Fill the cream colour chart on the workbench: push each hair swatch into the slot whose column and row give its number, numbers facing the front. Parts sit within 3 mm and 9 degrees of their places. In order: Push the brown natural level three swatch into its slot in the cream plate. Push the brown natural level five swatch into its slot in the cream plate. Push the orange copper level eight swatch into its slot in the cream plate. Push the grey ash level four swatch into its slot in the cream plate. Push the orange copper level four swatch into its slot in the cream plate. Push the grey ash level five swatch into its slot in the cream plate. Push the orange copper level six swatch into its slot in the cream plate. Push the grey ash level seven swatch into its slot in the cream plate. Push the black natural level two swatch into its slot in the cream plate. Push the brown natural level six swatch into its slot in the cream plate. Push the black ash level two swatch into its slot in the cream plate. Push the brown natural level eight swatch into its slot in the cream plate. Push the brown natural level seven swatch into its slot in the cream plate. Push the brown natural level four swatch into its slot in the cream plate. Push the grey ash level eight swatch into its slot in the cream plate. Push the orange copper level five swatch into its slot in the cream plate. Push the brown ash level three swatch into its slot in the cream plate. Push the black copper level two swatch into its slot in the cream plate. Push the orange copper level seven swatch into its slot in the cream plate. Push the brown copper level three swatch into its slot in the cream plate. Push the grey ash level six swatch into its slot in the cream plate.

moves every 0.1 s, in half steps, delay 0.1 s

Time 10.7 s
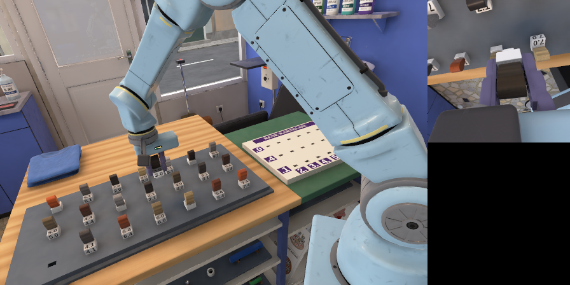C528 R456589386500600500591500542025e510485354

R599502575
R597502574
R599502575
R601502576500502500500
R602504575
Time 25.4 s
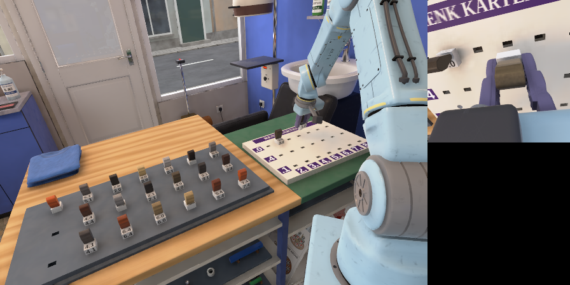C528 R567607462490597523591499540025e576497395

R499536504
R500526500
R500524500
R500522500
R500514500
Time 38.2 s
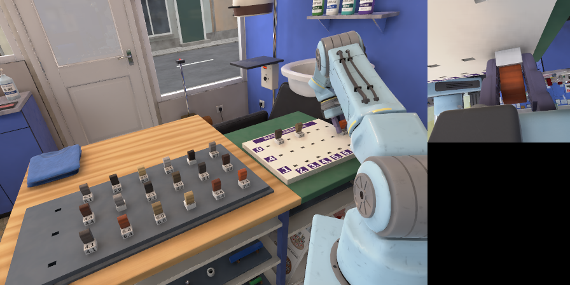C528 R607614459523582448592500540032e575533417

hold
hold
hold
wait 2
R500478500
R500456500
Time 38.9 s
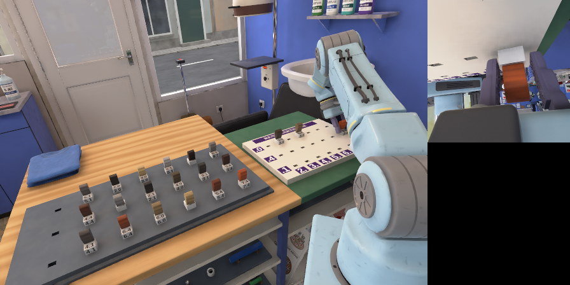C528 R606614459523582448592500540034e575532416

R500442500
R495438496
R464442478
R428456458
R402470446502500501500
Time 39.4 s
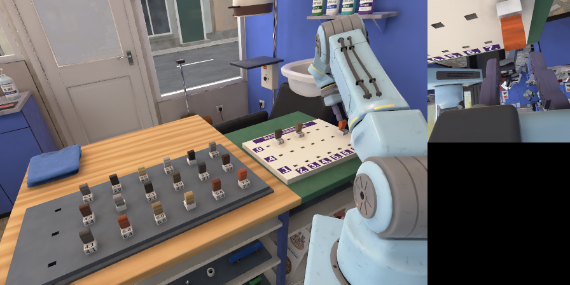C528 R601598456523582448592500540034e569517411

R394480440504500501500e452422455
R389486436506500502500
R391492437507500504500
R388494438509498505500
R388494438509498505500
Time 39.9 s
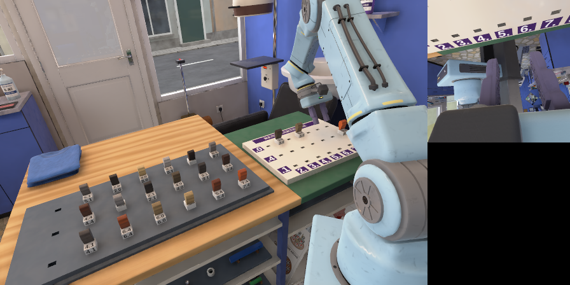C528 R572594439521586453592499540034e556498397

R389496439510500506500
R389498439510500506500
R391498440510500506500
R388500438512500505500
R389500439512500505500
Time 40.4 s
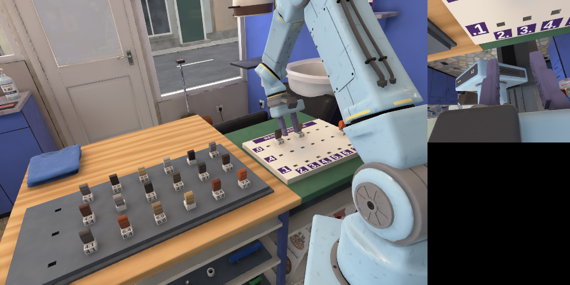C528 R541593422517591462591500541034e543488384

R388500438510500506500
R389502439510498506500
R391502440509498505500
R388502438510500506500
R386502436510500506500
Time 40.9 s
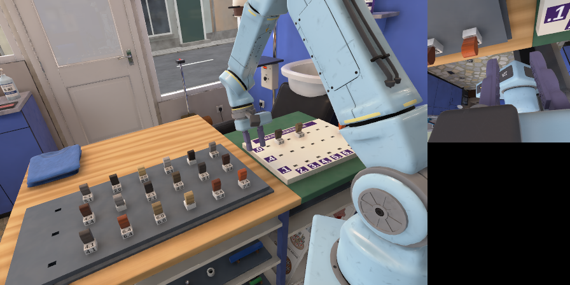C528 R511594405513595472591500542034e531483372

R389502439510500506500
R389504439510500506500
R389504439510498506500
R389504439510498506500
R388504438510500506500e447512466
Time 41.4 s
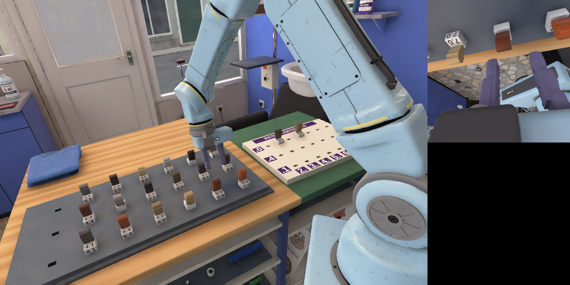C528 R481595388508598482591500542034e517484361

R389506436512500505500e446516465
R391506437512500505500
R391506440510500506500
R389506439510498506500
R391508437509498505500
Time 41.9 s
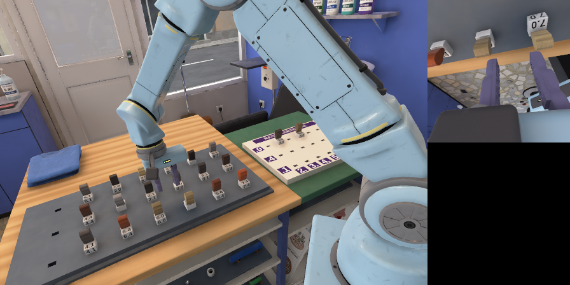C528 R450596371504600493590500543034e501490350

R391508437509500505500
R389508439508500506500
R391510437505500504500
R400512442
R421512455502500501500
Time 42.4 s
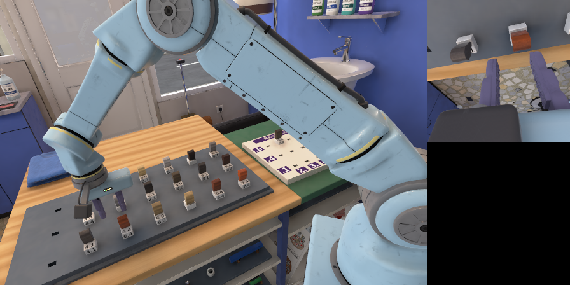C528 R420599353501600499590500543034e484503338

R446508468
R472502484
R491502495
hold
hold
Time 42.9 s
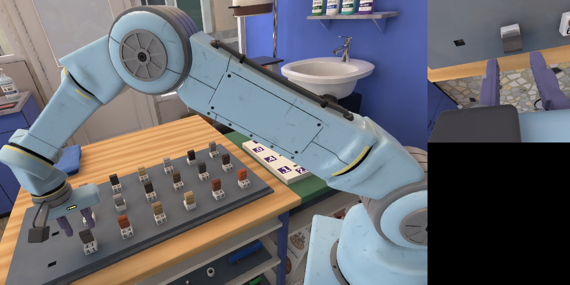C528 R410600347500600500590500543034e480508335

R500524503500498500500
R502550504
R502562504
R502556501
R502540501
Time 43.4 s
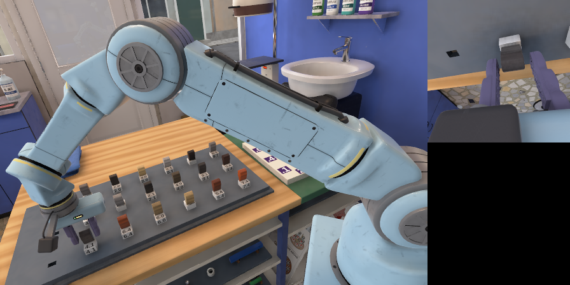C528 R410610348500600500590500544034e476514336

R502524501500500500466
R504510501
hold
R502500501
hold
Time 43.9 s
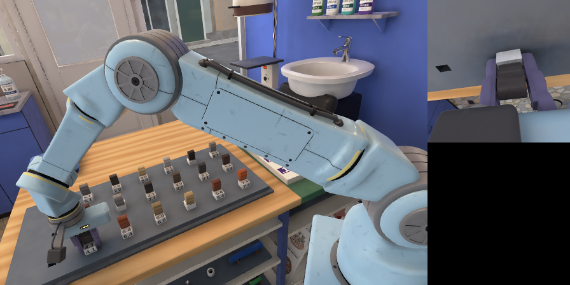C528 R411615348500600500590500544025e476515337

hold
hold
R500484500
R500464500
R500436500
R507416504
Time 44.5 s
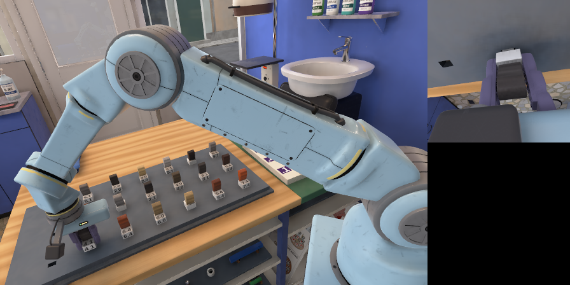C528 R411610348500600500590500544025e478511336

R544422519
R584438539
R607460553
R616476555
R618486555
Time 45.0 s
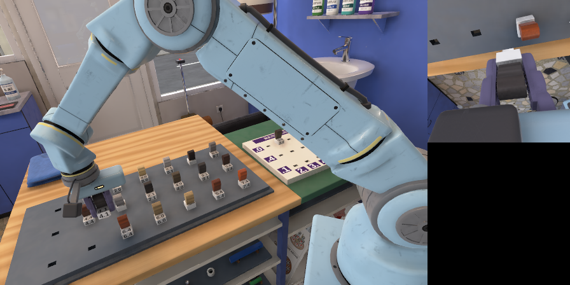C528 R430593357500600500590500544025e496491341

R618490555500502500500
R617492556
R620494556
R620496556
R622500557501502498500
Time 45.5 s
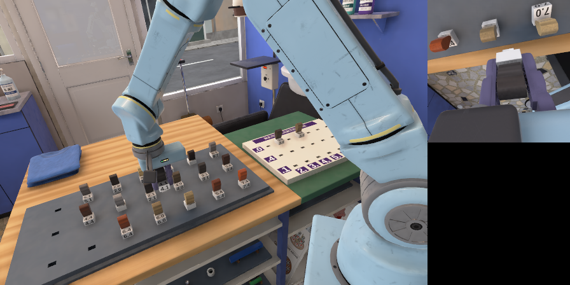C528 R462590372499600500590501543025e515479347

R619500558
R617500556
R620502556
R620502556
R622504557e561490530
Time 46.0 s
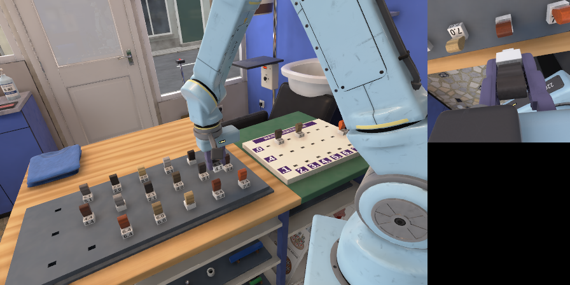C528 R495591388500600500591500542025e532474354

R617504556501502498500e558494530
R617506556
R616506555
R620506556500502500500
R617508556
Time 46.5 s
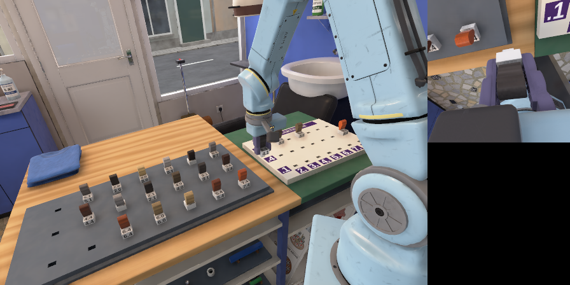C528 R528592403500600500591500541025e548473362

R619508558
R620510556
R617512553501502498500
R611514551
R588510542
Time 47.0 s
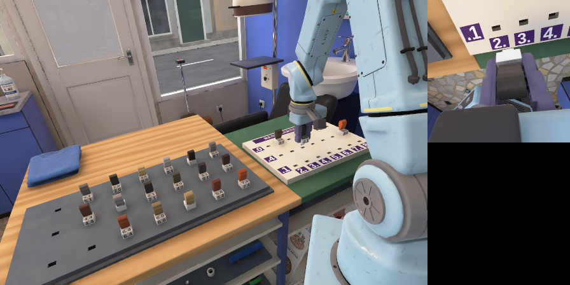C528 R560595419499600500592500540025e563477373

R561508527
R530504514
hold
hold
R498500499
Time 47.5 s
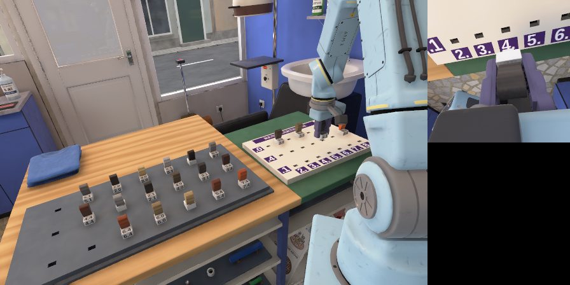C528 R571596424500600500592500540025e567479376

R500504500
R501528498498500499500
R501552498496500499500
R500564500
R500560500
